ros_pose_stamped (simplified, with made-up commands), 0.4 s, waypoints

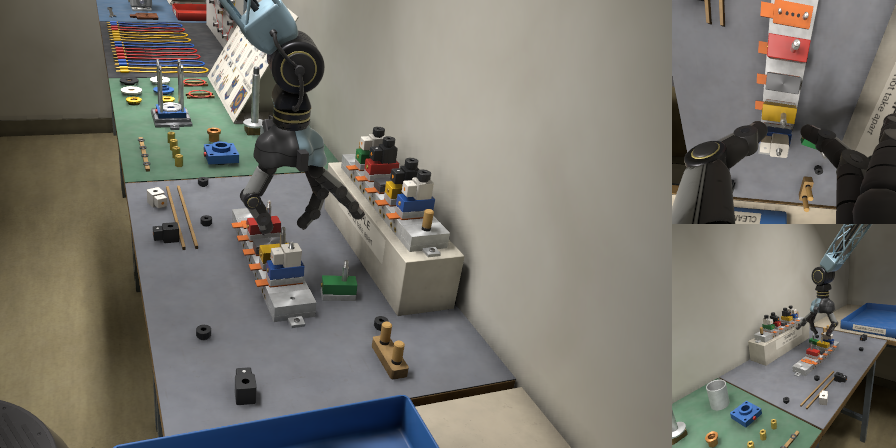R 588 -398 126, 0 1 -100, 95 -30 0, 45, tips 0 -35 176, 30 125 157, 0 33 178, -30 124 157. Camera -73 -1199 681, 62 63 -47, 74 -66 9
pose: {position: {x: 0.5881, y: -0.3982, z: 0.1255}, orientation: {x: -0.806, y: -0.592, z: -0.005, w: 0.002}}
gripper: {position: 0.0449}
thumb: {thumb_x: 0.0000, thumb_y: -0.0349, thumb_z: 0.1757}
index: {index_x: 0.0303, index_y: 0.1248, index_z: 0.1569}
middle: {middle_x: 0.0000, middle_y: 0.0333, middle_z: 0.1781}
ring: {ring_x: -0.0303, ring_y: 0.1242, ring_z: 0.1569}

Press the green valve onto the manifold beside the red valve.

pose: {position: {x: 0.6094, y: -0.4443, z: 0.1467}, orientation: {x: -0.573, y: -0.819, z: -0.003, w: 0.003}}
gripper: {position: 0.0455}
thumb: {thumb_x: 0.0000, thumb_y: -0.0359, thumb_z: 0.1759}
index: {index_x: 0.0303, index_y: 0.1249, index_z: 0.1572}
middle: {middle_x: 0.0000, middle_y: 0.0338, middle_z: 0.1785}
ring: {ring_x: -0.0303, ring_y: 0.1243, ring_z: 0.1568}
